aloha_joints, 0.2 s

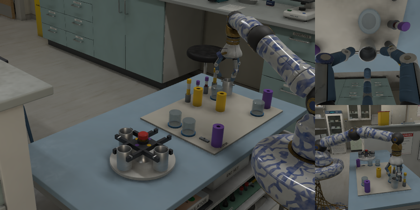R joints 17 69 -48 39 44 83 -14, 609 -329 102, 0 0 -100, 85 -52 0, 61, tips 0 -39 146, 34 20 147, -34 19 147. Torso joints 527. Base. Camera -310 1124 764, 61 -66 -44, -72 -69 3
[0.292, 1.202, -0.836, 0.687, 0.775, 1.453, -0.236, 0.43, 0.000, -0.039, 0.146, 0.034, 0.020, 0.147, -0.034, 0.019, 0.147, 0.527, 0.000, 0.000, 0.000]

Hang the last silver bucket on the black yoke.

[0.286, 1.214, -0.828, 0.709, 0.776, 1.424, -0.243, 0.43, 0.000, -0.039, 0.146, 0.034, 0.020, 0.146, -0.033, 0.019, 0.147, 0.527, 0.000, 0.000, 0.000]
